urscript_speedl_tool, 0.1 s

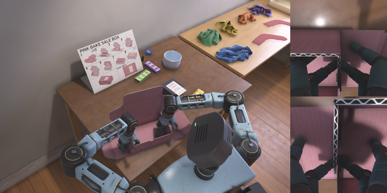R 189 1075 745, 1 100 -2, -92 0 -38, 112, tips 21 -66 130, 19 63 132, -19 7 127, -19 -7 127. L -20 1070 625, 0 100 0, -92 0 -39, 40, tips 18 29 131, 19 -28 131, -19 -7 127, -19 7 128. Base. Camera 1093, 5 73 68, 100 -7 0

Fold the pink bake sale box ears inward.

speedl(in_tool([0.000, 0.000, 0.000, 0.00, 0.00, 0.00]), a=5) # right
rq_move(0) # right
set_thumb([0.000, 0.000, 0.000]) # right
set_index([0.000, 0.017, -0.008]) # right
set_middle([0.000, 0.000, 0.000]) # right
set_ring([0.000, 0.000, 0.000]) # right
speedl(in_tool([0.000, 0.000, 0.000, 0.00, 0.00, 0.00]), a=5) # left
rq_move(163) # left
set_thumb([0.000, 0.000, 0.000]) # left
set_index([0.000, 0.000, 0.000]) # left
set_middle([0.000, 0.000, 0.000]) # left
set_ring([0.000, 0.000, 0.000]) # left
set_base([0.000, 0.000, 0.00])
